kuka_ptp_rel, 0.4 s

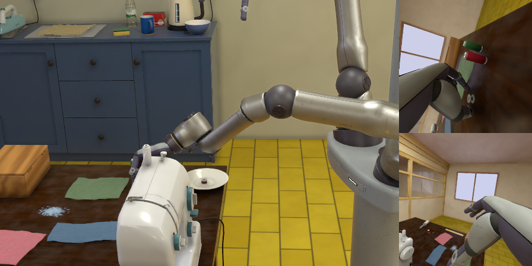R joints -33 -7 117 -86 22 105, 476 -100 545, 52 48 -71, 85 -20 50, 106, tips 16 -12 136, 28 115 137, 5 116 138, -18 116 134. L joints -24 81 61 -113 34 73, 757 -81 18, 41 41 -82, -83 54 -15, 12, tips 15 -27 136, 25 -75 138, 6 -36 99, -11 -31 89. Camera 878 1680 890, -16 -91 -37, -98 19 -4

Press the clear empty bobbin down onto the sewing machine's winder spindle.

L: PTP_REL {A1 -0.22, A2 -0.58, A3 0.82, A4 -0.11, A5 0.21, A6 0.32}
L: GRIP(3.9)
L: SET_thumb({thumb_x -0.8, thumb_y -4.7, thumb_z 0.0})
L: SET_index({index_x -0.6, index_y 5.0, index_z 0.1})
